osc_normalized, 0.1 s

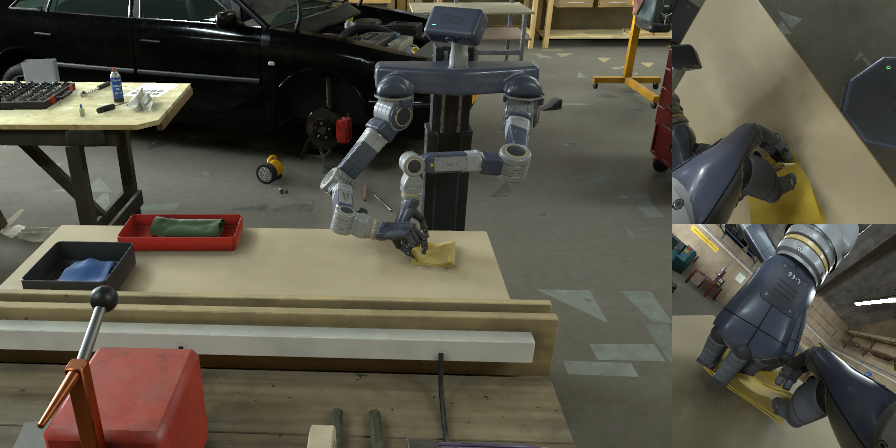R 506 -147 853, 9 61 -79, 5 79 62, 16, tips 15 31 124, 23 62 125, 6 62 126, -10 40 66, -21 39 60. L 407 -131 850, 6 61 -79, -12 79 60, 16, tips 15 -32 124, 24 -62 125, 6 -62 125, -10 -40 66, -22 -39 60. Base. Camera 2216 -307 1744, -90 -4 -43, -4 100 -1

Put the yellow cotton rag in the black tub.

[0.000, -0.018, 0.006, 0.000, 0.000, 0.000, 0.68, 0.000, 0.000, 0.000, 0.000, 0.000, 0.000, 0.000, 0.000, 0.000, 0.000, 0.000, 0.000, 0.000, 0.000, 0.000, 0.000, -0.018, 0.000, 0.000, 0.000, 0.000, 0.67, 0.000, 0.000, 0.000, 0.000, 0.000, 0.000, 0.000, 0.000, 0.000, 0.000, 0.000, 0.000, 0.000, 0.000, 0.000, 0.000, 0.000, 0.000]
